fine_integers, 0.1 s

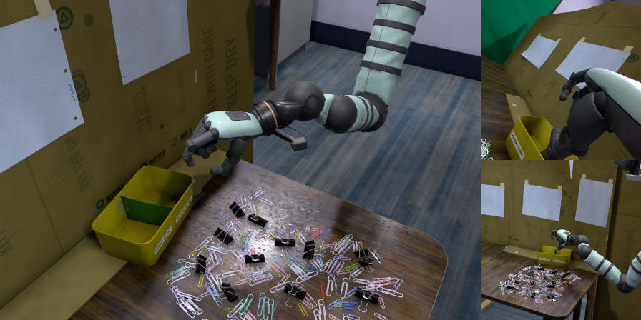R 621 -154 181, 56 -36 -74, 63 -40 67, 28, tips 16 17 108, 24 76 110, 5 44 74, -11 40 66, -27 38 59. Base. Camera 1081 243 676, -65 -43 -62, -55 84 -1
62075,-15365,18057,21577,11896,4563,2784,1551,1694,10828,2355,7593,10978,500,4361,7400,-1133,4024,6569,-2706,3770,5942,0,0,0

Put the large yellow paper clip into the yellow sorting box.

done
